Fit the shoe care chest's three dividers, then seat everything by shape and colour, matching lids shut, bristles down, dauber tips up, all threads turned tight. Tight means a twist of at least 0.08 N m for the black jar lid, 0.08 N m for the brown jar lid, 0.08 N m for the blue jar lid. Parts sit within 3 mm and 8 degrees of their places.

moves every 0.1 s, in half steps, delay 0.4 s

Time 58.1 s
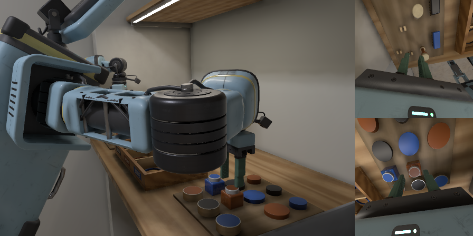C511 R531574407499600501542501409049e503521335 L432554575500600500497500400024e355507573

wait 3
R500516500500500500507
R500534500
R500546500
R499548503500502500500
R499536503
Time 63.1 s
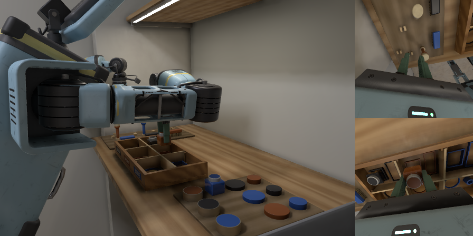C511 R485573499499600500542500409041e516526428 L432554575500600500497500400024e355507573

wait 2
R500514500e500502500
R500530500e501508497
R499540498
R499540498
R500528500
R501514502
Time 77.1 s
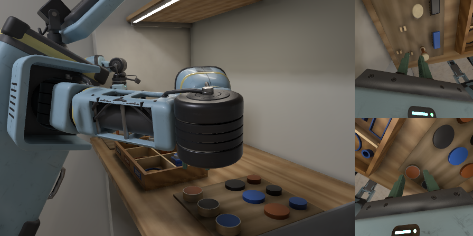C511 R511570420499600501599501483049e509523343 L432554575500600500497500400024e355507573

R509530462500478500500
R505522479500488500500
R503514490500494500500
R502508495
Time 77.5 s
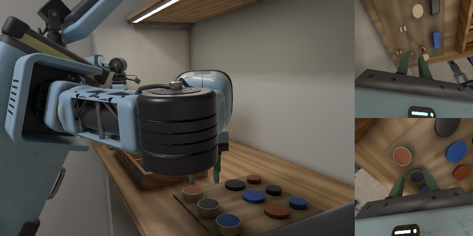C511 R514575406499600500600501509049e498520330 L432554575500600500497500400024e355507573

R501504497
hold
hold
hold
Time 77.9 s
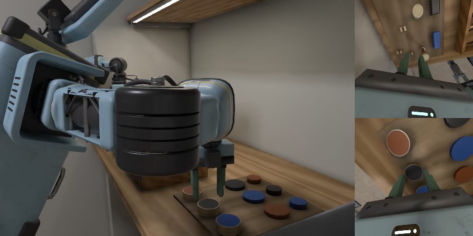C511 R516580400499600501598501521049e494518326 L432554575500600500497500400024e355507573

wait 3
R500512500500500500517
R498524501
R498530501
R500526500
R500518500
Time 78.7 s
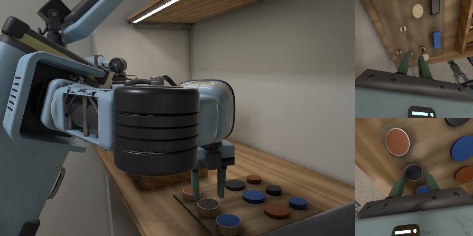C511 R516580400499600501598501521049e493518326 L432554575500600500497500400024e355507573

R500510500
hold
R500502500
hold
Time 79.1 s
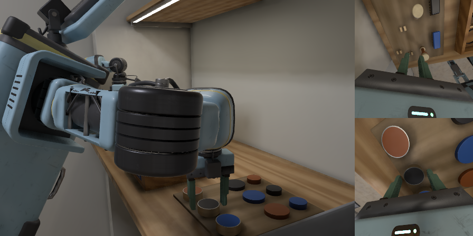C511 R516586400499600500598501521066e494519326 L432554575500600500497500400024e355507573

hold
R500500500500500500474
hold
hold
hold
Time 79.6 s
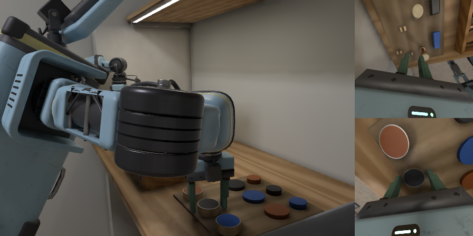C511 R515587400499600501598501521066e494519327 L432554575500600500497500400024e355507573

hold
hold
R498486505500498500500
R492470512500496500500
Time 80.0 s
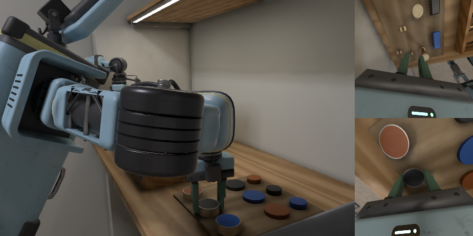C511 R515587400499600501598501521050e494519327 L432554575500600500497500400024e355507573

R482458531500492500500
R473454551500488500500
R461460571500484500500
R454470585500480500500e569520576
R451478590500478500500e572516590
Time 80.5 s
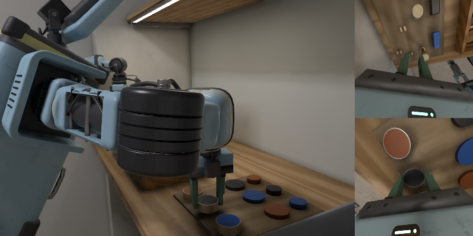C511 R515585401499600501598501522050e494519327 L432554575500600500497500400024e355507573

R452482592500478500500e569512606
R450486592500478500500e563512613
R448486593500478500500e554510623
R448488593501478502500e543510625
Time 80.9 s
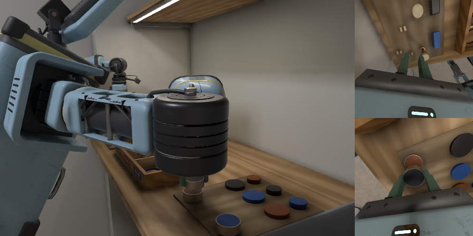C511 R507576416499600500594501534050e506523338 L432554575500600500497500400024e355507573

R448492593501476502500e532508625
R449494595502476499500e522506627
R449494595502478499500e511500627
R448494593500478500500
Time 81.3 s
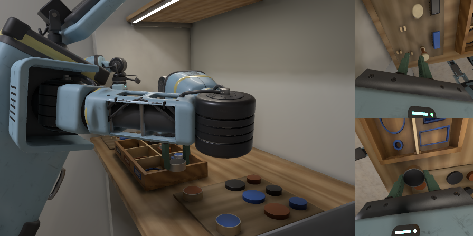C511 R496572436499600500587501549050e520525363 L432554575500600500497500400024e355507573

R448494593500478500500
R448494593502476499500
R448494593503476501500
R448494593501478502500
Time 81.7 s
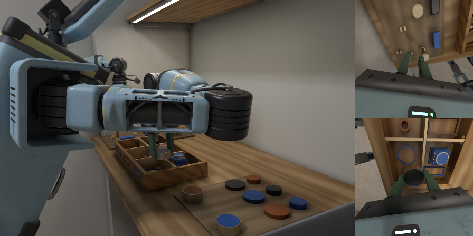C511 R484571456499600500577501564050e524526391 L432554575500600500497500400024e355507573

R448494593500478500500
R450494592502478499500
R448494593502476499500e450486586
R450496592502476499500e444484582
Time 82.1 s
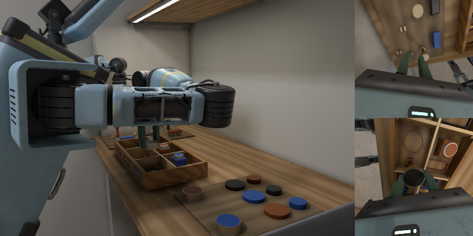C511 R473569477499600500564501576050e520526417 L432554575500600500497500400024e355507573

R450498591501478502500e441490575
R457512581501482502500
R464524568502484499500
R478528543502488499500
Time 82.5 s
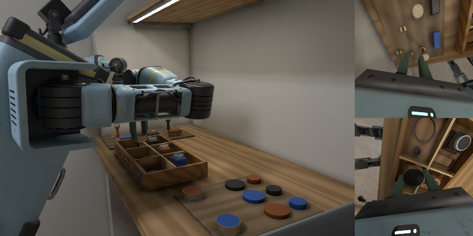C511 R461568497500600499550501586050e510524438 L432554575500600500497500400024e355507573

R491524521
R497516508
R499508503
hold
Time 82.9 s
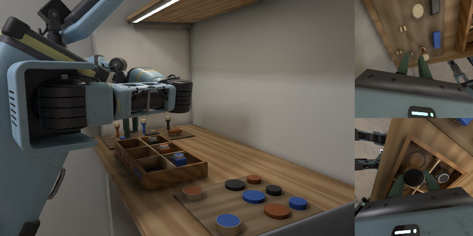C511 R451570515500600499537501593050e497524453 L432554575500600500497500400024e355507573

hold
R500500500
hold
hold
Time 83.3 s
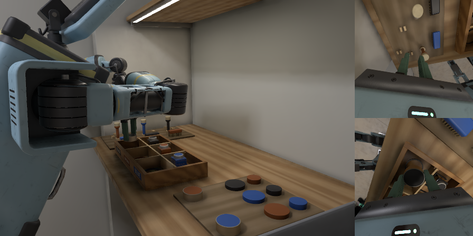C511 R450574518500600500535500594050e495526455 L432554575500600500497500400024e355507573

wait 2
R500520500
R498540501
R500550500501498502500
R501548502
R500536500
R500518500
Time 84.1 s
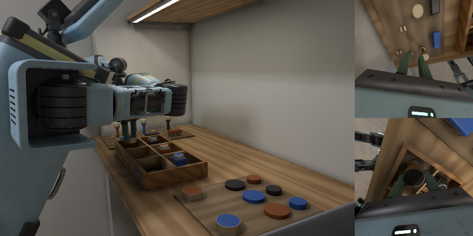C511 R450576518500600500535500594050e495527455 L432554575500600500497500400024e355507573

R500506500
hold
hold
R500502500500500500510
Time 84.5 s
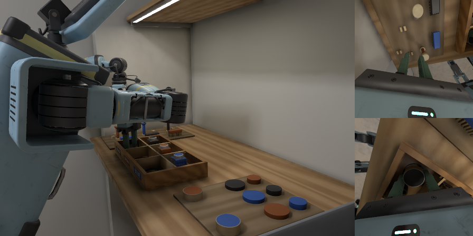C511 R450586518499600500534500594050e494532454 L432554575500600500497500400024e355507573

R500502500500500500509
hold
hold
hold
hold
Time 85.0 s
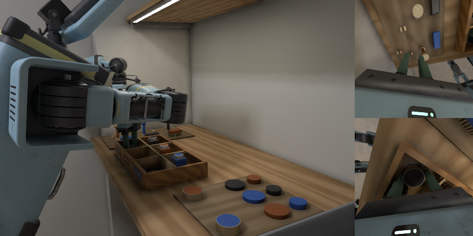C511 R450586518499600500534500594059e494533454 L432554575500600500497500400024e355507573

R500484500
R500464500e501474504
R499434498
R502414493
R513416478
R526432457
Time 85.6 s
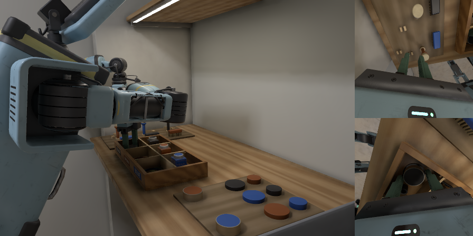C511 R450585518499600500534500594059e494532454 L432554575500600500497500400024e355507573

R538462433
R548488415e563496430
R554504408
R555510405
